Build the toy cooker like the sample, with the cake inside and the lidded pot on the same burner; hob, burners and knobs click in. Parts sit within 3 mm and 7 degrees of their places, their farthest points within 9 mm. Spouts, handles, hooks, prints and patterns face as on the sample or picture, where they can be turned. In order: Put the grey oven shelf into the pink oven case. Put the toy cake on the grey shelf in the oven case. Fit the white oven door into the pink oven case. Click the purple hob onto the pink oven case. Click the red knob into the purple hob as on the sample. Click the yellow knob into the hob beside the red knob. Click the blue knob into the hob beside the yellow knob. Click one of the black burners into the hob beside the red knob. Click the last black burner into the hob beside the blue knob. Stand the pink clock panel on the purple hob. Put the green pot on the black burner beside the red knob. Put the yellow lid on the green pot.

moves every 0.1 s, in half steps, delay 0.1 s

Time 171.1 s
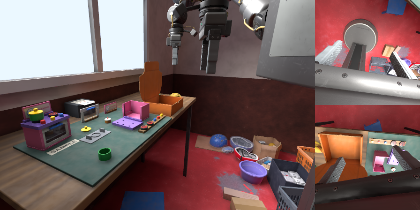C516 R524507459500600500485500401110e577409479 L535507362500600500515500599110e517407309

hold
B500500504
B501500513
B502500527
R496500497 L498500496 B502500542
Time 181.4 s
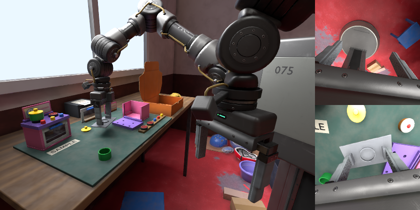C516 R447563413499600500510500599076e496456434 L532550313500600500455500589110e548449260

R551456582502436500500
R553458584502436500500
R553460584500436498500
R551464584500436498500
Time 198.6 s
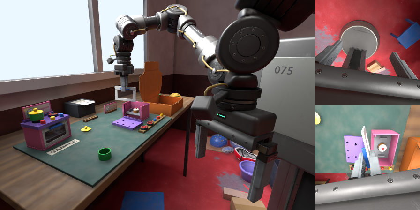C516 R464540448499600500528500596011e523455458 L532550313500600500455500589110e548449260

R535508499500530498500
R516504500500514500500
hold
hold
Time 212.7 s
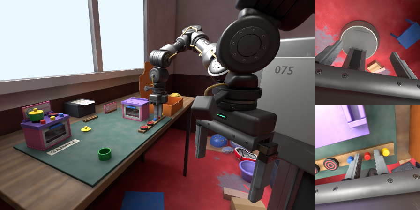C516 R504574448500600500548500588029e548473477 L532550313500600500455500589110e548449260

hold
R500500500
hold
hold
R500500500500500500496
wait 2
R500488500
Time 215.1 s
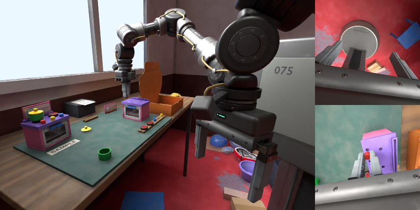C516 R463547453500600500545500589013e522459460 L532550313500600500455500589110e548449260

hold
hold
R500512500
R500524500
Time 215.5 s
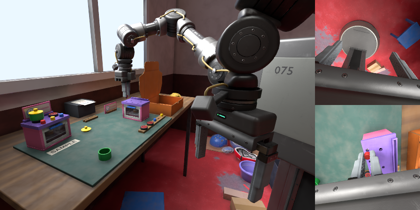C516 R463548454500600500545500589013e522459460 L532550313500600500455500589110e548449260

R500530500
R500526500
R500522498
R500522500
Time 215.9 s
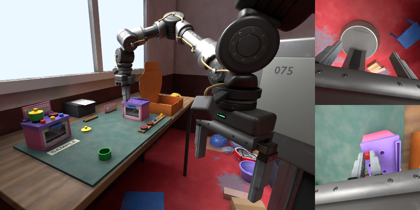C516 R463553454500600500545500589013e521462462 L532550313500600500455500589110e548449260

R500514500
hold
hold
R500506500
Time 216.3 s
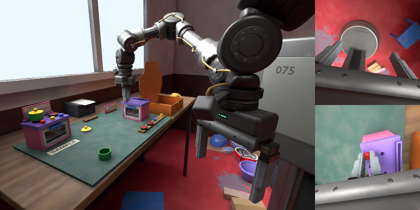C516 R463554453499600501546500589013e521463462 L532550313500600500455500589110e548449260

R500500500498500498510
hold
R500500500500500500500
hold
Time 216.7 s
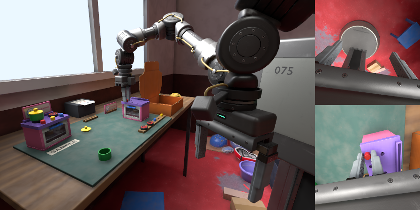C516 R463554454501600500546500589022e521462462 L532550313500600500455500589110e548449260

hold
hold
hold
R500486500
R506470499
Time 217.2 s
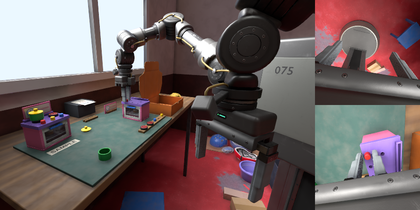C516 R463554454500600500546500589023e521462462 L532550313500600500455500589110e548449260

R530452502
R560446502500502500507
R592454507
R612476508
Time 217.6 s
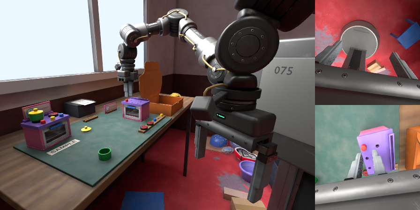C516 R468546454500600500546500589025e528458462 L532550313500600500455500589110e548449260

R624504509
R620530509500502498500
R610556507
R598576506
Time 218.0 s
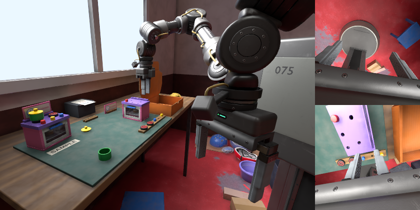C516 R490545456499600500547500588030e549456468 L532550313500600500455500589110e548449260

R576586503498502500500
R556584504
R536568503
R520546501
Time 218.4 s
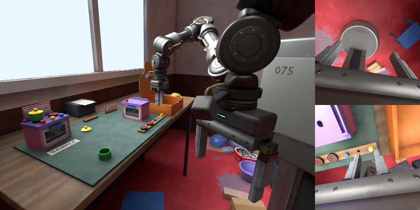C516 R507561457500600500548501588030e560464473 L532550313500600500455500589110e548449260

R508522499
hold
hold
hold
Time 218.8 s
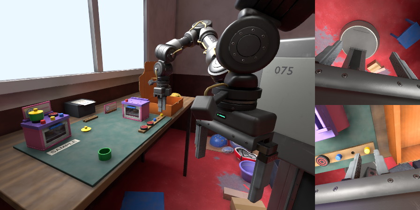C516 R509567457500600500548500588030e560467475 L532550313500600500455500589110e548449260

hold
R498514500
R498528500
R498536498
R500532500
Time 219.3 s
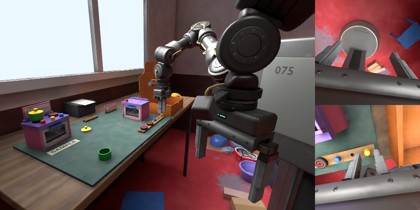C516 R509571457500600500548500588030e558468476 L532550313500600500455500589110e548449260

R500520500
hold
hold
R500500498500500500480
hold
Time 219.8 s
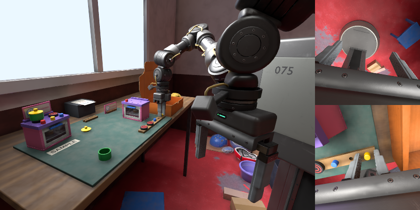C516 R509574457500600500548500588030e556471477 L532550313500600500455500589110e548449260

hold
R502498500
hold
hold
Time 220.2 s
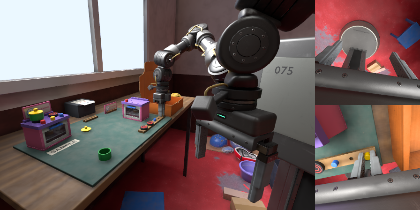C516 R509574457500600500548500588013e556471477 L532550313500600500455500589110e548449260

R500500500500500500496
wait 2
R500484498
R498464498
R488432496
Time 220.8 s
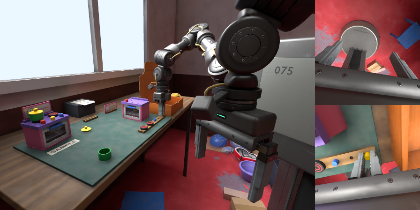C516 R509572457500600500548500588013e557470476 L532550313500600500455500589110e548449260

R477406495
R455392492
R431398486500498500500
R402422482
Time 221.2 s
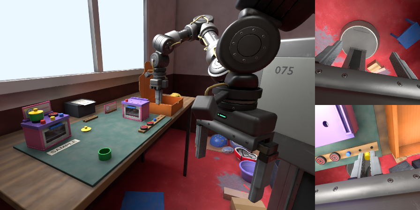C516 R503554455500600500548500588013e559461472 L532550313500600500455500589110e548449260

R382454477500498500500
R378486477500498500500
R386504478500498500500
R415510484
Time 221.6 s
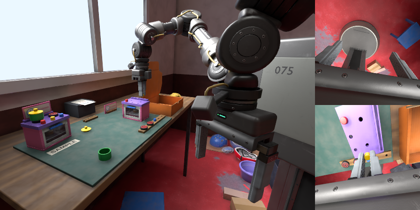C516 R481546451500600500546500589013e541457467 L532550313500600500455500589110e548449260

R445508490
R475504494
hold
R498500500
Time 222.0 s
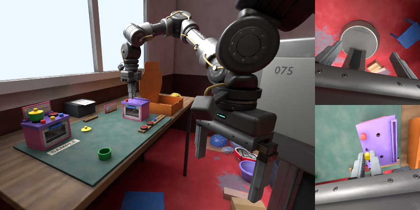C516 R471547449500600500546500589013e529460464 L532550313500600500455500589110e548449260

hold
hold
R500514500
R500524500500498500500
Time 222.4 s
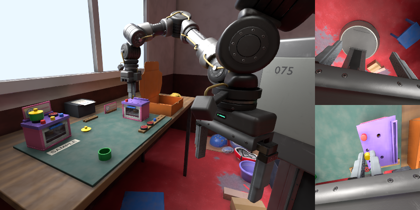C516 R471547449500600500546500589013e529460464 L532550313500600500455500589110e548449260

R500530500
R500524500
R500522500
R500520500
